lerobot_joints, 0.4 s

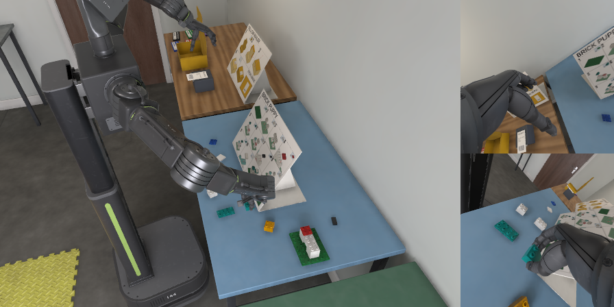R joints 74 76 -119 90 137 -46 -108, 360 -372 75, -1 0 -100, 5 100 0, 26, tips 12 19 104, 20 58 105, 6 57 105, -8 34 48, -18 34 44. L joints 145 57 -126 134 82 -68 75, 435 187 431, 0 0 -100, -100 0 0, 81, tips 13 10 103, 18 -89 104, 3 -90 105, -11 -90 102, -24 -88 86. Torso joints 816. Base. Camera 30 -1092 1020, 27 70 -66, 91 -40 -6
{"right_j1.pos": 74.5, "right_j2.pos": 76.5, "right_j3.pos": -118.9, "right_j4.pos": 90.4, "right_j5.pos": 137.4, "right_j6.pos": -45.6, "right_j7.pos": -107.9, "right_grip.pos": 32, "right_thumb_x.pos": 12.2, "right_thumb_y.pos": 18.8, "right_thumb_z.pos": 104.1, "right_index_x.pos": 19.8, "right_index_y.pos": 58.4, "right_index_z.pos": 105.1, "right_middle_x.pos": 5.5, "right_middle_y.pos": 56.7, "right_middle_z.pos": 104.7, "right_ring_x.pos": -8.0, "right_ring_y.pos": 34.3, "right_ring_z.pos": 48.4, "right_little_x.pos": -18.1, "right_little_y.pos": 34.1, "right_little_z.pos": 43.7, "left_j1.pos": 144.6, "left_j2.pos": 56.8, "left_j3.pos": -125.7, "left_j4.pos": 133.7, "left_j5.pos": 82.4, "left_j6.pos": -68.4, "left_j7.pos": 75.4, "left_grip.pos": 100, "left_thumb_x.pos": 12.6, "left_thumb_y.pos": 10.4, "left_thumb_z.pos": 103.3, "left_index_x.pos": 17.7, "left_index_y.pos": -89.1, "left_index_z.pos": 104.2, "left_middle_x.pos": 3.3, "left_middle_y.pos": -89.6, "left_middle_z.pos": 105.2, "left_ring_x.pos": -10.5, "left_ring_y.pos": -90.1, "left_ring_z.pos": 102.1, "left_little_x.pos": -23.6, "left_little_y.pos": -87.9, "left_little_z.pos": 85.7, "t1.pos": 816.1, "forward.pos": 0.0, "left.pos": 0.0, "turn_left.pos": 0.0}

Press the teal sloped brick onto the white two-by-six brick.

{"right_j1.pos": 69.9, "right_j2.pos": 82.3, "right_j3.pos": -114.2, "right_j4.pos": 79.8, "right_j5.pos": 152.7, "right_j6.pos": -33.1, "right_j7.pos": -94.2, "right_grip.pos": 14, "right_thumb_x.pos": 15.6, "right_thumb_y.pos": 47.0, "right_thumb_z.pos": 94.0, "right_index_x.pos": 18.1, "right_index_y.pos": 43.9, "right_index_z.pos": 101.0, "right_middle_x.pos": 4.7, "right_middle_y.pos": 42.0, "right_middle_z.pos": 98.7, "right_ring_x.pos": -8.0, "right_ring_y.pos": 35.3, "right_ring_z.pos": 47.4, "right_little_x.pos": -18.1, "right_little_y.pos": 35.1, "right_little_z.pos": 42.8, "left_j1.pos": 144.6, "left_j2.pos": 56.7, "left_j3.pos": -125.8, "left_j4.pos": 133.7, "left_j5.pos": 82.4, "left_j6.pos": -68.4, "left_j7.pos": 75.4, "left_grip.pos": 100, "left_thumb_x.pos": 12.6, "left_thumb_y.pos": 10.4, "left_thumb_z.pos": 103.3, "left_index_x.pos": 17.7, "left_index_y.pos": -89.1, "left_index_z.pos": 104.2, "left_middle_x.pos": 3.3, "left_middle_y.pos": -89.6, "left_middle_z.pos": 105.2, "left_ring_x.pos": -10.5, "left_ring_y.pos": -90.1, "left_ring_z.pos": 102.1, "left_little_x.pos": -23.6, "left_little_y.pos": -87.9, "left_little_z.pos": 85.7, "t1.pos": 816.1, "forward.pos": -0.2, "left.pos": 0.1, "turn_left.pos": 0.0}
